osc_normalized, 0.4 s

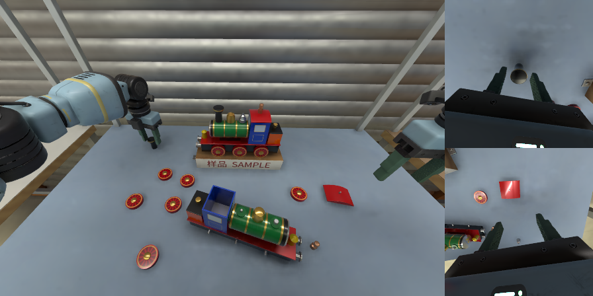R 442 -363 179, 0 1 -100, 0 -100 -1, 70. L 690 302 44, 0 1 -100, -28 -96 -1, 50. Base. Camera 223 3 448, 73 3 -69, 4 -100 0

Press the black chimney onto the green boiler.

[0.000, 0.000, 0.000, 0.000, 0.000, 0.000, -0.28, 0.000, 0.000, 0.000, 0.000, 0.000, 0.000, 0.83, 0.000, 0.000, 0.000]
